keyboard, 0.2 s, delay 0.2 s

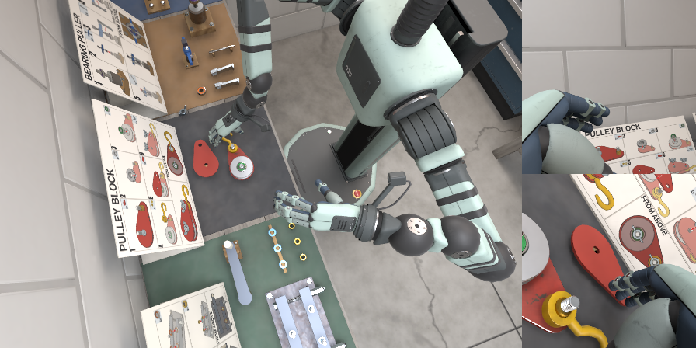R -101 919 411, -6 100 1, -89 -5 -45, 81, tips 12 -10 103, 18 89 104, 3 89 105, -11 90 102. L 80 552 141, -55 52 66, 83 41 37, 81, tips 13 10 103, 18 -89 104, 3 -89 105, -11 -90 102. Base. Camera 957, 1 95 30, 100 -1 0

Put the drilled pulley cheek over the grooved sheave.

R> a30 r17 s31 k2 e5 l2
